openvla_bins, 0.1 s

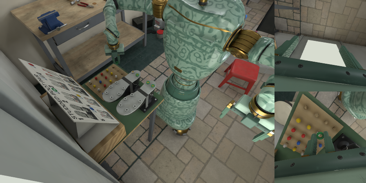R -133 -193 1006, 2 58 82, 100 -9 4, 19. L 356 120 545, 3 58 82, 69 58 -43, 110. Base. Camera 830, -2 -58 -82

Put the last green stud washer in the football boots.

136 128 115 128 119 117 30 128 128 128 128 128 128 255 128 128 128
